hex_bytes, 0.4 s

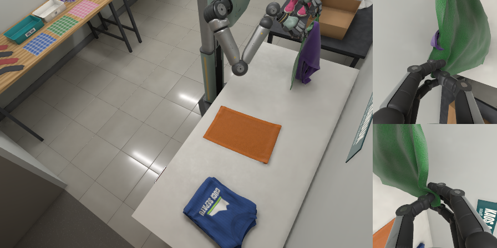R 534 995 1158, 73 56 -38, 46 -82 -33, 0, tips 0 -9 143, 23 -5 144, 0 9 149, -23 -7 141. L 661 1003 1355, 48 61 -63, -50 78 37, 0, tips 0 5 143, 23 11 141, 0 -12 149, -23 7 141. Base. Camera 2266, -12 84 53, 99 14 0

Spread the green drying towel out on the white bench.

82196B707800800800FFF80080080080080080080080080080080080083B6A16F9800800800FFF800800800800800800800800800800800800800800800
